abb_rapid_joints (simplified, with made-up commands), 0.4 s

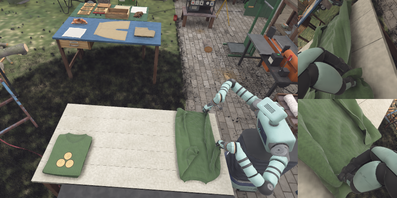R joints 102 77 -63 114 108 -99 92, 577 -209 58, -18 -1 -98, 98 1 -18, 0, tips 11 47 98, 18 41 103, 7 51 107. L joints 81 75 -40 117 118 -79 22, 536 150 57, 0 0 -100, -47 88 -1, 0, tips 13 -38 103, 19 -48 106, 4 -44 105. Torso joints 75. Base. Camera 1108 909 1372, 1 -69 -73, -100 -6 4
T_ROB_R: MoveAbsJ [101.9,77.3,-63.2,113.9,107.9,-98.9,91.6], v10, fine, tool0;
T_ROB_R: g_MoveTo 0.0;
T_ROB_R: Set_thumb [10.7,46.6,98.3];
T_ROB_R: Set_index [18.2,41.3,102.9];
T_ROB_R: Set_middle [7.4,50.8,106.6];
T_ROB_L: MoveAbsJ [81.5,74.6,-39.9,116.8,117.7,-79.4,21.6], v10, fine, tool0;
T_ROB_L: g_MoveTo 0.0;
T_ROB_L: Set_thumb [13.2,-37.8,102.9];
T_ROB_L: Set_index [19.1,-47.8,105.5];
T_ROB_L: Set_middle [3.9,-44.3,104.6];
Set_torso [75.2];
Set_base [0.0,0.0,0.0];

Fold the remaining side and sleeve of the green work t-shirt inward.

T_ROB_R: MoveAbsJ [98.2,82.5,-62.4,126.7,98.6,-94.8,98.9], v150, fine, tool0;
T_ROB_R: Set_thumb [17.9,68.5,82.2];
T_ROB_R: Set_index [15.8,23.3,90.6];
T_ROB_R: Set_middle [4.4,34.0,97.1];
T_ROB_L: MoveAbsJ [77.6,76.1,-38.4,120.7,119.4,-77.9,16.4], v80, fine, tool0;
T_ROB_L: Set_thumb [18.3,-71.6,79.5];
T_ROB_L: Set_index [15.3,-19.9,89.3];
T_ROB_L: Set_middle [4.2,-32.4,97.9];
Set_base [-0.1,0.0,0.0];
